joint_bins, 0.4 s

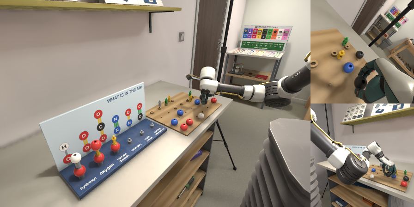R joints 1 43 97 6 -102 96, 352 -562 62, 0 0 -100, -13 -99 0, 30, tips 15 25 124, 24 69 125, 7 70 125, -10 40 59, -21 39 54. Torso joints 402. Base. Camera 338 390 520, 29 -84 -46, -95 -32 -2

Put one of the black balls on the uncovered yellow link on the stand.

148 84 142 85 130 67 39 128 128 128 128 128 128 128 128 128 128 128 127 128 129 127 128 128 128 128
